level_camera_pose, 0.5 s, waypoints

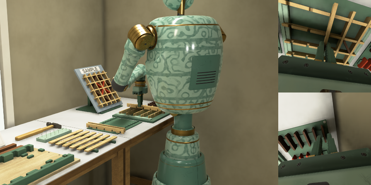R 151 523 2463, 5 100 9, 49 -10 86, 16. L 7 513 2175, 0 100 0, 50 0 87, 6. Base. Camera 569, 0 20 98, 100 0 0
R538631866505600509549490586016 L502628794500600500550500587006 B500500500

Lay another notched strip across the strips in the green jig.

R538631866505600508549490586016 L502633794501600500550500586000
